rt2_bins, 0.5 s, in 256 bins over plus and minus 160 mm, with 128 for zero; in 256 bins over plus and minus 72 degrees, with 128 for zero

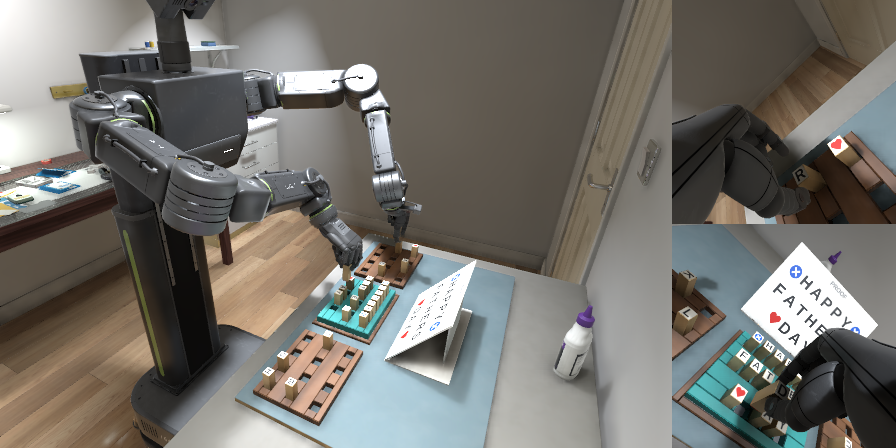R 475 18 106, 0 0 -100, 100 0 0, 4, tips 13 28 103, 14 51 104, 5 38 53, -9 34 48, -18 34 44. L 517 273 74, 0 0 -100, -1 -100 0, 23, tips 12 -15 104, 13 -64 105, 5 -37 62, -8 -34 55, -18 -33 50. Base. Camera 791 -657 588, -41 79 -45, 89 46 1

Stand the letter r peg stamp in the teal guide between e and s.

0 128 128 97 128 128 127 255 128 128 128 128 128 128 128 128 128 128 128 128 128 128 128 128 128 114 128 128 128 245 128 119 128 128 138 128 128 128 128 128 128 128 128 128 128 128 128 128
